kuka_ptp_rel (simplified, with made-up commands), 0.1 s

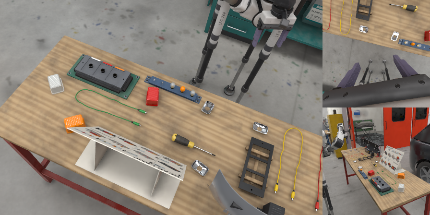R joints 80 112 -43 126 -50 103 48, 523 -14 377, 18 5 -98, 25 -97 0, 87. Torso joints 672. Base. Camera 1342 -319 1106, -52 -3 -86, -20 98 8

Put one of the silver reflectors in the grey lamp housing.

PTP_REL {A1 1.09, A2 0.17, A3 -1.51, A4 0.84, A5 -1.38, A6 -1.31, A7 2.73}
